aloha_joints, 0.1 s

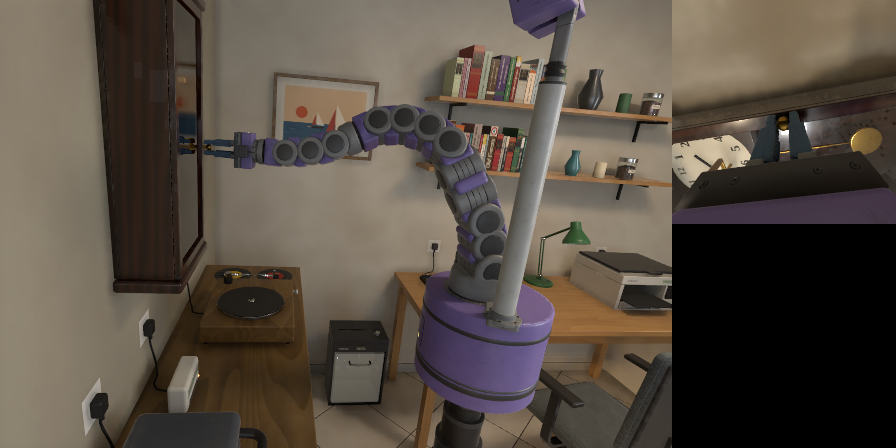R joints -25 10 15 22 -17 -9 -100, 792 181 675, 95 31 0, 0 0 -100, 18. Torso joints 295. Base. Camera 111 1105 790, 30 -92 -27, -94 -33 8
[-0.429, 0.170, 0.254, 0.384, -0.297, -0.163, -1.747, 0.19, 0.295, 0.000, 0.000, 0.000]

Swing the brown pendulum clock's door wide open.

[-0.420, 0.167, 0.248, 0.389, -0.280, -0.166, -1.755, 0.14, 0.295, 0.000, 0.000, 0.000]
